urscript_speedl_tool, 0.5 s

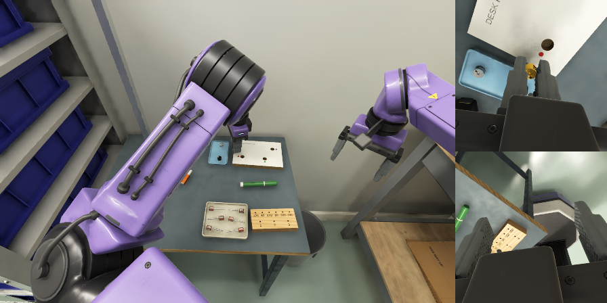R 321 415 351, 0 100 0, 77 0 -64, 94. L 31 557 550, 0 100 0, 24 0 -97, 14. Camera 611, 0 72 69, 100 0 0

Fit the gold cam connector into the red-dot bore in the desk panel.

speedl(in_tool([0.000, 0.000, 0.000, 0.00, 0.00, 0.00]), a=5) # right
rq_move(0) # right
speedl(in_tool([0.029, 0.021, 0.004, 0.00, 0.00, 0.72]), a=5) # left
rq_move(255) # left
